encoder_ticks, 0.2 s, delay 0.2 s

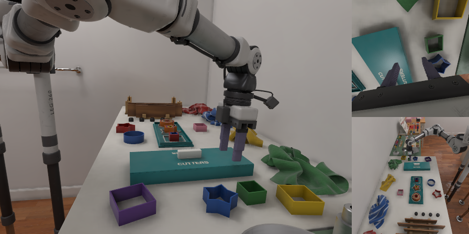R joints 38 103 -103 97 -77 78 28, 755 79 85, -5 -2 -100, 46 -89 -1, 58. Torso joints 636. Base. Camera 727 -426 272, -22 95 -21, 97 23 4
2477,3218,877,3147,1176,2938,2372,58,636,0,0,2048

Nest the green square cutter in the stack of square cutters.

2511,3184,858,3056,1143,2911,2246,58,636,0,0,2048
